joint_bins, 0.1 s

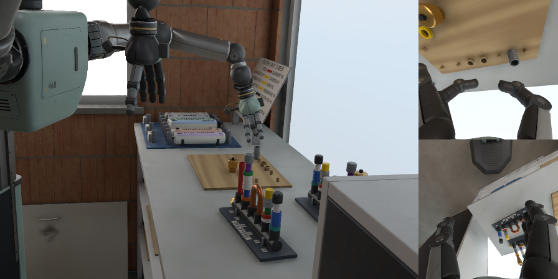R joints 141 25 -103 127 -68 42 104, 361 -65 361, 0 0 -100, 0 100 0, 126, tips 0 -75 145, 23 74 147, 0 74 147, -23 74 147. L joints 104 75 -119 67 -58 13 -1, 560 650 120, 33 -3 -94, -4 100 -4, 32, tips 0 26 129, 23 -103 129, 0 -24 130, -23 -102 129. Torso joints 802. Base. Camera 711 -1074 573, -18 95 -27, 98 20 4

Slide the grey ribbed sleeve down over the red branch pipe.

128 128 128 128 128 128 128 255 128 128 128 128 128 128 128 128 128 128 128 128 122 125 125 115 136 137 129 66 128 128 128 128 128 128 128 128 128 128 128 128 127 128 128 128
